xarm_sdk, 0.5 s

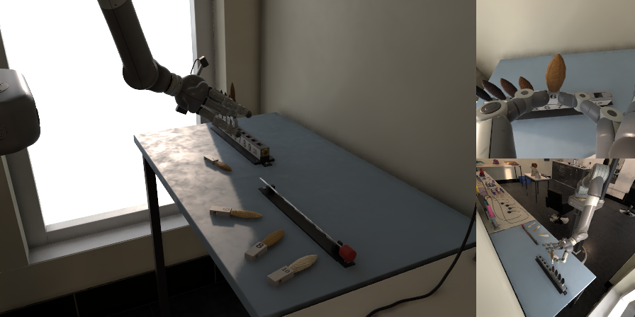R 693 302 126, 88 -10 -47, -16 -98 -10, 12, tips 0 -22 158, 30 126 156, 0 14 160, -30 126 155. Camera 130 -786 500, 43 81 -40, 88 -48 -2
arm.set_servo_cartesian([693.3, 301.7, 125.9, -168.4, -61.6, -19.4])
arm.set_gripper_position(69)
arm.move_thumb(0.0, -21.9, 157.8)
arm.move_index(30.3, 125.7, 155.9)
arm.move_middle(0.0, 13.7, 159.7)
arm.move_ring(-30.3, 126.2, 155.3)

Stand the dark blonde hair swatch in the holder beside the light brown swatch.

arm.set_servo_cartesian([713.7, 325.8, 117.6, -207.4, -72.1, 19.4])
arm.set_gripper_position(0)
arm.move_thumb(0.0, -11.7, 152.3)
arm.move_index(30.3, 125.8, 155.8)
arm.move_middle(0.0, -2.4, 150.4)
arm.move_ring(-30.3, 126.5, 155.0)
